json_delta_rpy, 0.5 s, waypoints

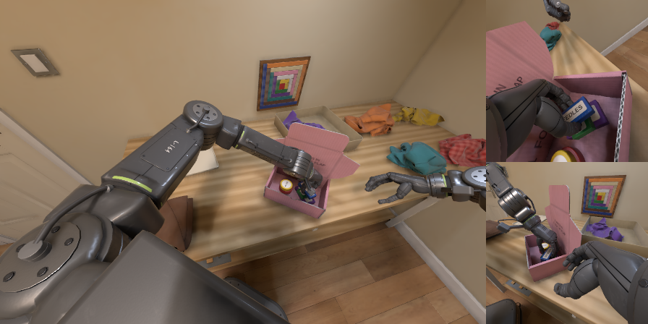R 541 -213 952, -46 44 -77, 69 72 0, 34, tips 13 16 104, 18 63 105, 3 63 105, -11 63 102, -23 65 92. L 547 -37 855, 0 0 -100, -78 63 0, 28, tips 13 -14 105, 20 -54 106, 5 -55 106, -8 -35 47, -18 -35 43. Base. Head 27 48. Camera 125 34 1392, 59 30 -74, 45 -89 0

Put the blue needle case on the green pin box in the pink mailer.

{"right": {"position": {"x": -0.1, "y": 0.2, "z": 0.1}, "thumb": {"thumb_x": 0.1, "thumb_y": -0.1, "thumb_z": 0.0}, "index": {"index_x": 0.0, "index_y": -0.2, "index_z": -0.1}, "middle": {"middle_x": 0.0, "middle_y": -0.8, "middle_z": 0.0}, "ring": {"ring_x": 0.0, "ring_y": -0.8, "ring_z": 0.0}, "little": {"little_x": -0.8, "little_y": -0.3, "little_z": 0.0}}, "left": {"position": {"x": 0.0, "y": -0.1, "z": 0.1}, "grip": 0.47, "thumb": {"thumb_x": -0.3, "thumb_y": 5.3, "thumb_z": 0.1}, "index": {"index_x": 0.1, "index_y": -8.1, "index_z": 0.1}, "middle": {"middle_x": 0.0, "middle_y": -7.6, "middle_z": 0.1}, "ring": {"ring_x": 0.0, "ring_y": 0.4, "ring_z": 1.4}, "little": {"little_x": 0.3, "little_y": 0.0, "little_z": -0.1}}, "base": {"forward": 0.0, "left": -0.2, "turn_left": 0.0}}
